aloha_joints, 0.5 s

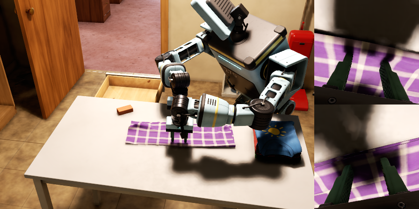R joints 111 1 -72 81 70 -93 22, 538 89 841, 13 19 -97, -80 60 1, 45. L joints 121 32 -83 74 99 -93 -84, 602 184 841, -13 -19 -97, 80 -60 1, 44. Torso joints 301. Base. Camera 1272 1131 1813, -42 -71 -56, -86 52 -1
[2.104, 0.558, -1.442, 1.286, 1.723, -1.622, -1.474, 0.40, 1.937, 0.025, -1.251, 1.418, 1.213, -1.624, 0.383, 0.41, 0.301, 0.000, 0.000, 0.000]

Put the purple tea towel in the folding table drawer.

[2.095, 0.559, -1.442, 1.291, 1.717, -1.614, -1.471, 0.40, 1.931, 0.023, -1.255, 1.414, 1.207, -1.617, 0.381, 0.41, 0.301, 0.000, 0.000, 0.000]
